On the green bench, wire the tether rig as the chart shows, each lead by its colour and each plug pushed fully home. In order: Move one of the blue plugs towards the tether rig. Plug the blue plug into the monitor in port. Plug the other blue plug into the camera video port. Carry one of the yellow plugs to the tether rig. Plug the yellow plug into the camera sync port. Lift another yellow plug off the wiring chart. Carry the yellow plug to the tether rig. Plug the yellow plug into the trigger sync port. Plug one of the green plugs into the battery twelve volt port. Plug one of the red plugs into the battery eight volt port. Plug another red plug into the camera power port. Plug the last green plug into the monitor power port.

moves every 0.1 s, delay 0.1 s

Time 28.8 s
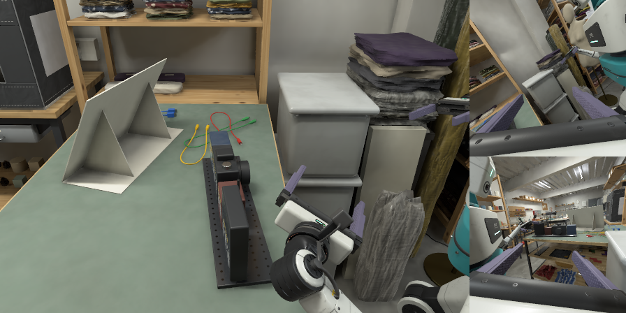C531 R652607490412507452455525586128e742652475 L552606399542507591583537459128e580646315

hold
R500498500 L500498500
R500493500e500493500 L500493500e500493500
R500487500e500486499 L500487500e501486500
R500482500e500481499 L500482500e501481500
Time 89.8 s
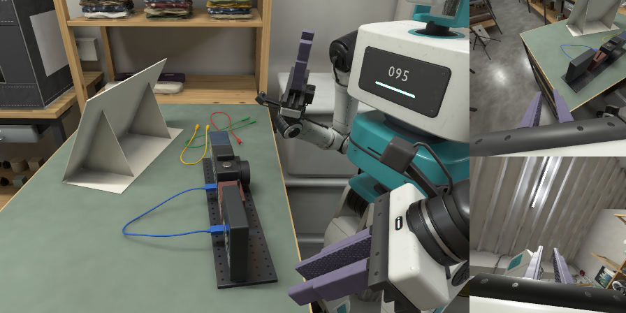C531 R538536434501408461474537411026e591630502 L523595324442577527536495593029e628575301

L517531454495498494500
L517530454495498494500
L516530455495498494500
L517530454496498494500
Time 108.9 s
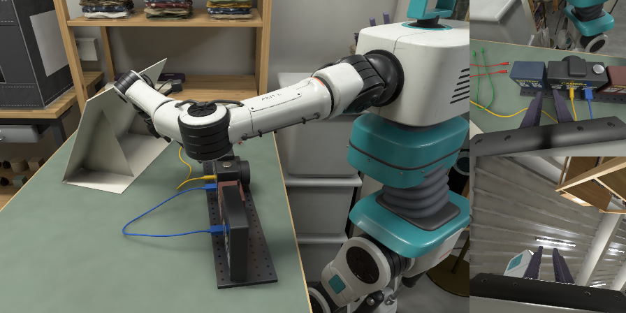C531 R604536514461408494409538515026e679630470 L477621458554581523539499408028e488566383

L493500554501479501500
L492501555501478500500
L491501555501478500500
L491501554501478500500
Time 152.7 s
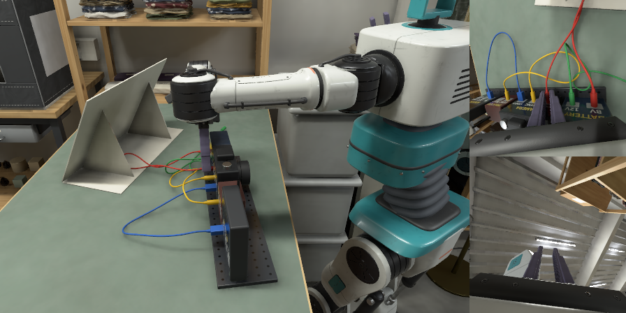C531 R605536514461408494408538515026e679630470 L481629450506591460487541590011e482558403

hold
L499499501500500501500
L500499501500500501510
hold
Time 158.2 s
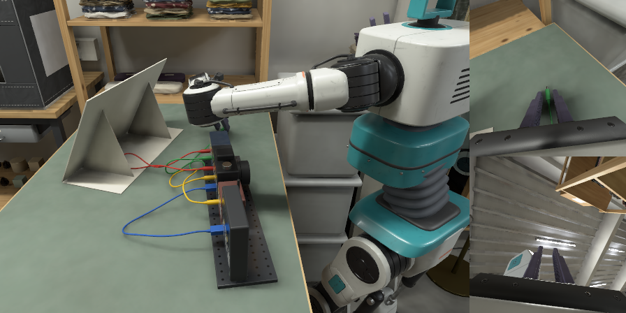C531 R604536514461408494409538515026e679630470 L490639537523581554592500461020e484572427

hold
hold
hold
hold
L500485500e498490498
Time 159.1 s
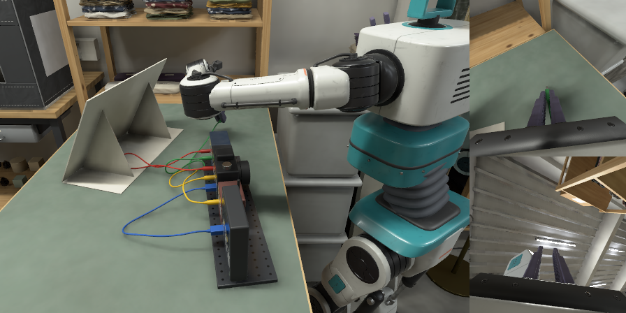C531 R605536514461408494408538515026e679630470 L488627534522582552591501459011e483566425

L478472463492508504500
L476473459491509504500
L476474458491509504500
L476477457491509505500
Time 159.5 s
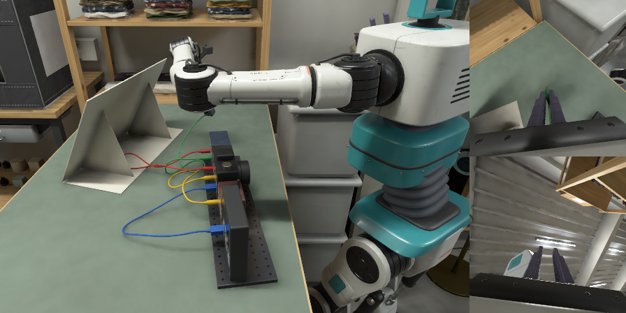C531 R604536514461408494409538515026e679630470 L478615518522589539586501448011e482559419

L477480455491509505500
L478484453493510504500
L479487451495512503500
L480491450496513503500
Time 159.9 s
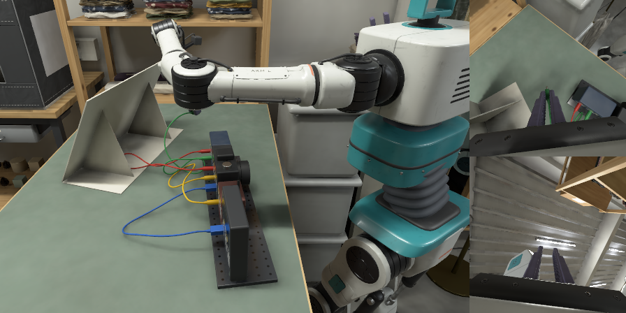C531 R604536514461408494408538515026e679630470 L468606498521594527577501436011e481555412

L481494449496513503500
L482497449496512503500
L484498448496512503500
L486500448497512502500
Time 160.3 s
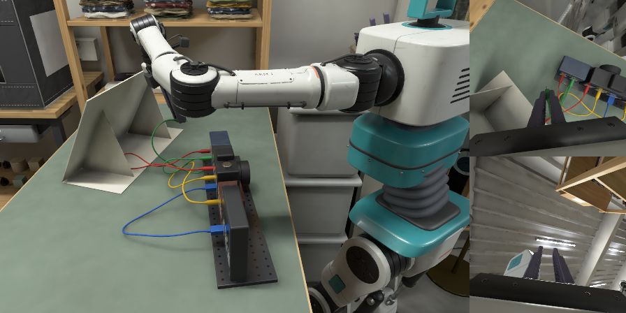C531 R604536514461408494409538515026e679630470 L460604476521596518564501423011e482554401

L489501448499511501500
L493503447500509498500
L496504447501508496500
L498506448502507495500
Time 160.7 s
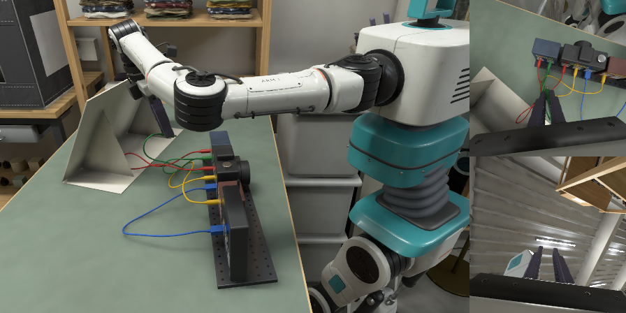C531 R604536514461408494409538515026e679630470 L456604452524596514551500414011e486554387

L500507449502507494500
L501508448502507494500
L501507448502507495500
L501507448502506495500
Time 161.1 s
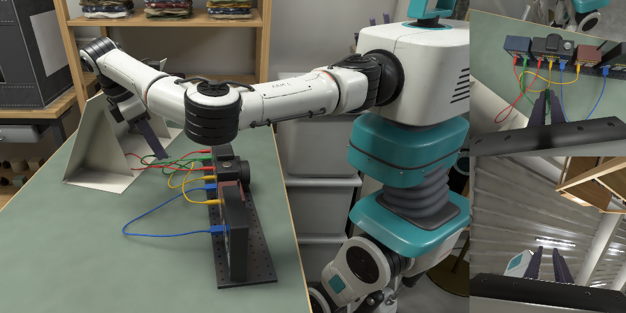C531 R604536514461408494409538515026e679630470 L456608429533593515541500409011e492554375

L501506451502506495500e510502485
L500504470501504497500e505503492
L500501490e501502498
L500500500
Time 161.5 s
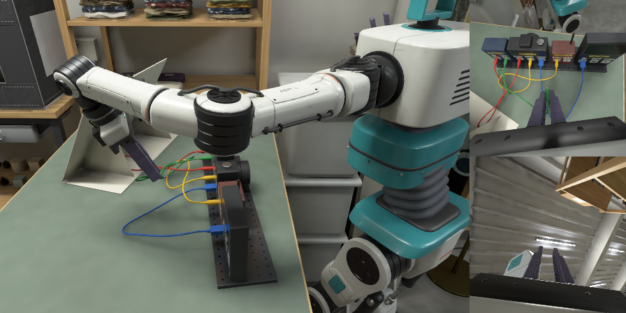C531 R604536514461408494409538515026e679631470 L456610413539591516535501406011e496555368

hold
hold
hold
L505505486500503498500
L510509472501506496500
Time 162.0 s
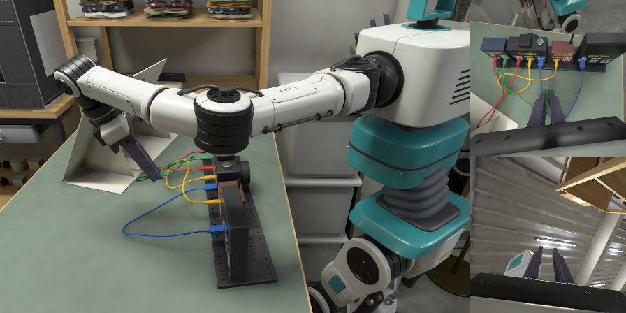C531 R604536514461408494409538515026e679631470 L456610413539591515535500406011e496555369

L512510466501507496500
Re500499500 L512510466501507496500e509502489
L512511467501507495500
L512511467501507495500
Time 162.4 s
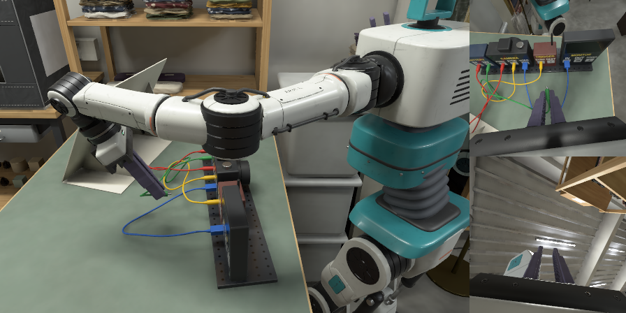C531 R604536514461408494408538515026e679631470 L461614400546588512525500403011e500555364

L512510466500507496500
L511509469500506496500
L507506481
L502502494
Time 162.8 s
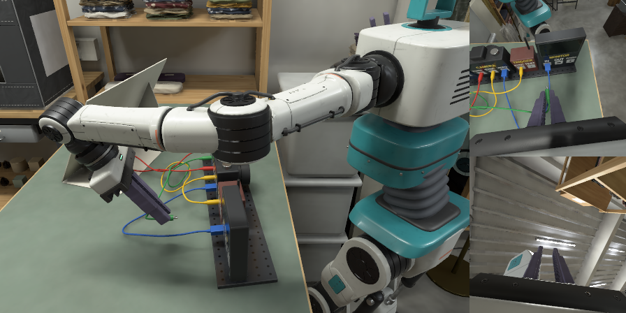C531 R604536514461408494409538515026e679631470 L466618385553584508516500401011e503554361

hold
hold
L511504488
L522508476e521489481
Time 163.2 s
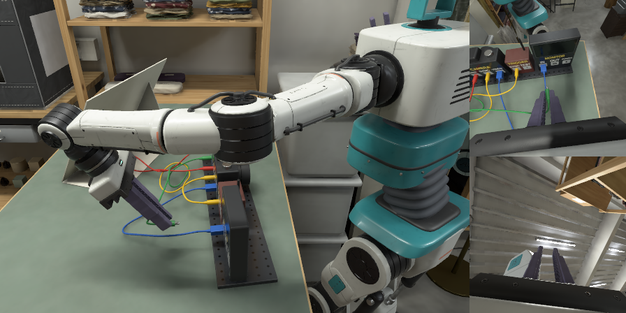C531 R604536514461408494409538515026e679631470 L467619384554584508515500401011e503554360

L526508472501500500500e524484480
L525508474
L524510479500500499500
L523510485500500497500
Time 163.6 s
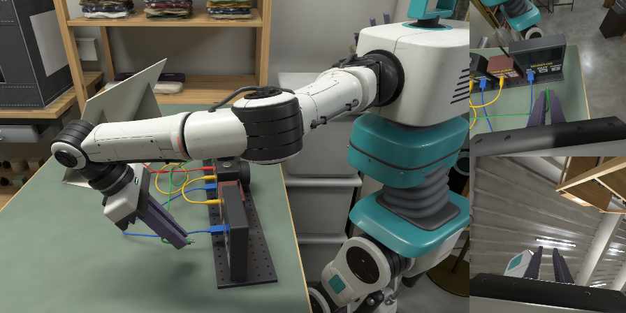C531 R604536514461408494408538515026e679630470 L477623373554584508514500401011e512549352

L522511489500500496500
L519511491500500496500
L512506494
hold
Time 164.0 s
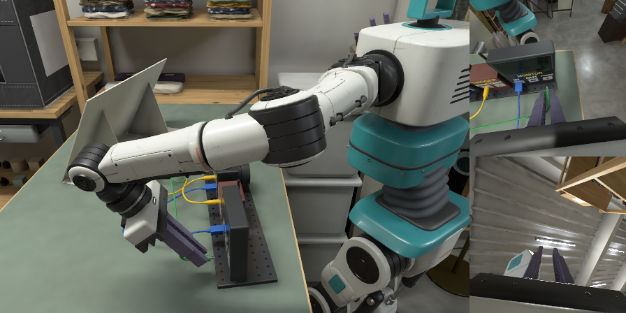C531 R604536514461408494409538515026e679630470 L486627368558581508515500401011e517548349

L500500500
hold
hold
L504500501
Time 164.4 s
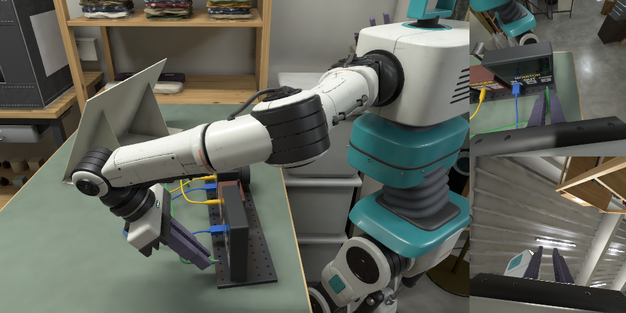C531 R604536514461408494409538515026e679630470 L487628367558581508515500401011e518548349

L507500502500500501500
L509500501
L509499501500500501500
L508500501
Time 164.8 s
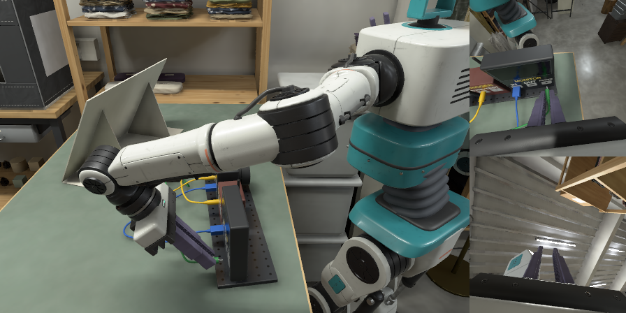C531 R604536514461408494408538515026e679630470 L490628368557582508514500401011e520547347

L507500501
L507500501
L507500501
L507500501
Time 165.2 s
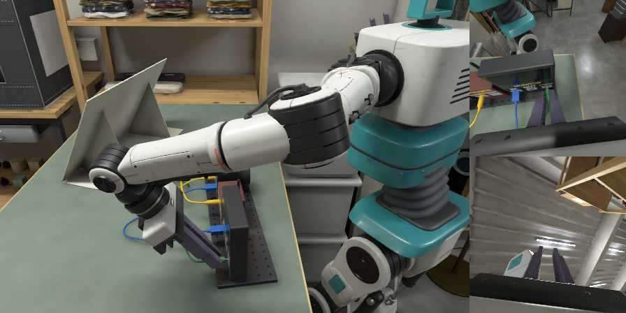C531 R604536514461408494409538515026e679630470 L493628368556582508514500401011e523546346

hold
hold
L507500501501500498500e503504498
L509500502
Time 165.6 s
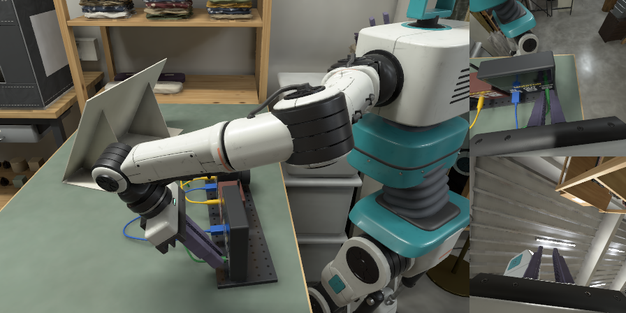C531 R604536514461408494409538515026e679630470 L493628368556583508514500401011e524546345

L511500502501500497500
L512500502
hold
L507500502500500497500
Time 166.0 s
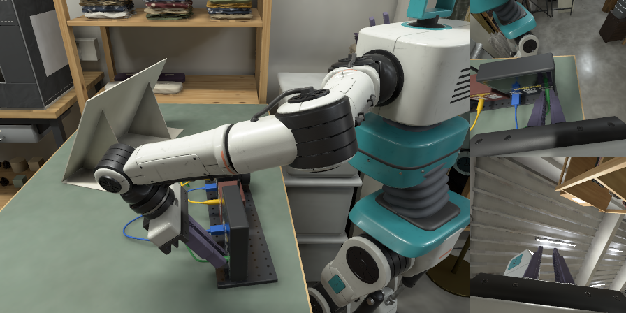C531 R604536514461408494409538515026e679630470 L494628368556583508514500401011e525547345

L503500501500500498500
L498500500
L497499500
L497499500500500500500
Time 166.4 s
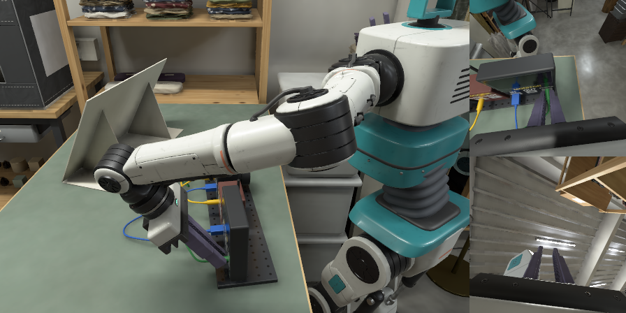C531 R605536514461408494408538515026e679630470 L494628368557582508514500401011e524547345

hold
hold
L499499500
L500499500500500501510
hold
